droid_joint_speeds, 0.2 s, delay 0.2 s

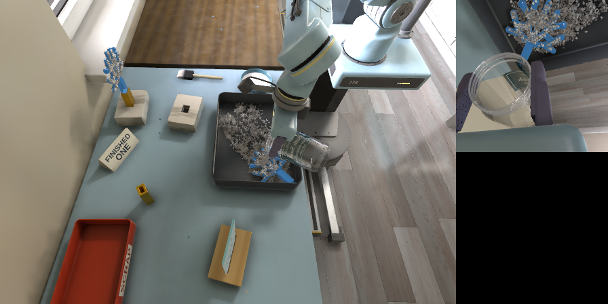R joints 72 56 65 81 -81 83 -105, 532 -389 158, 8 -11 -99, -98 18 -10, 61. Torso joints 481. Base. Camera 865 -498 614, -51 0 -86, -2 100 1

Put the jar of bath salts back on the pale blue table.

[-0.54, -0.10, -0.43, 0.01, -0.81, -0.08, 0.22, 0.28, 0.010, 0.000, 0.000, 0.00]
